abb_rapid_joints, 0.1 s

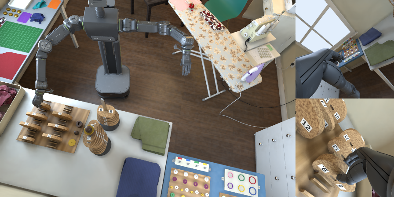R joints 88 45 -124 50 -104 33 -146, 662 -487 104, -5 -25 -97, 98 -22 1, 19, tips 13 22 105, 18 54 106, 4 54 106, -10 53 103, -23 54 91. L joints 143 78 -119 59 103 -68 -19, 504 628 449, 21 1 -98, -98 -5 -21, 81, tips 13 10 103, 18 -89 104, 3 -90 105, -11 -90 102, -24 -88 86. Torso joints 762. Base. Camera 1266 270 1569, -42 8 -90, 1 100 8
T_ROB_R: MoveAbsJ [88.3,44.5,-123.6,49.8,-103.7,33.4,-146.3], vmax, fine, tool0;
T_ROB_R: g_MoveTo 19.2;
T_ROB_R: Set_thumb [12.9,22.0,105.2];
T_ROB_R: Set_index [17.6,54.0,105.8];
T_ROB_R: Set_middle [3.6,53.8,105.9];
T_ROB_R: Set_ring [-10.5,53.2,102.8];
T_ROB_R: Set_little [-23.0,54.5,91.5];
T_ROB_L: MoveAbsJ [143.1,78.1,-119.5,59.1,102.7,-67.8,-19.5], vmax, fine, tool0;
T_ROB_L: g_MoveTo 80.6;
T_ROB_L: Set_thumb [12.7,10.3,103.3];
T_ROB_L: Set_index [17.7,-89.0,104.3];
T_ROB_L: Set_middle [3.3,-89.5,105.2];
T_ROB_L: Set_ring [-10.5,-90.1,102.1];
T_ROB_L: Set_little [-23.7,-87.9,85.7];
Set_torso [762.0];
Set_base [0.0,0.0,0.0];

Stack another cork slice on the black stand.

T_ROB_R: MoveAbsJ [88.3,44.5,-123.5,49.7,-103.7,33.4,-146.3], vmax, fine, tool0;
T_ROB_R: g_MoveTo 3.5;
T_ROB_R: Set_thumb [13.4,35.5,101.1];
T_ROB_R: Set_index [17.6,48.1,103.7];
T_ROB_R: Set_middle [3.6,51.4,104.4];
T_ROB_R: Set_ring [-10.5,50.7,101.8];
T_ROB_R: Set_little [-23.0,51.0,91.5];
Set_base [0.0,0.2,0.0];
